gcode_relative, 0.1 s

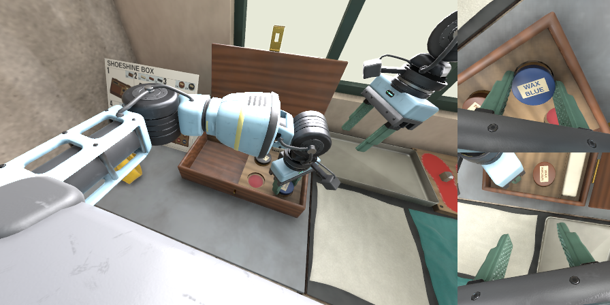R 562 -157 222, -9 22 -97, 93 36 -1, 61. L 475 -44 60, 1 -2 -100, -70 71 -2, 52. Base. Head 20 50. Camera 187 26 505, 60 22 -77, 34 -94 0

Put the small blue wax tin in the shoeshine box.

T2 G91 G1 X-0.8 Y-0.4 Z-0.3 A0.0 B0.0 C0.0 S62.1
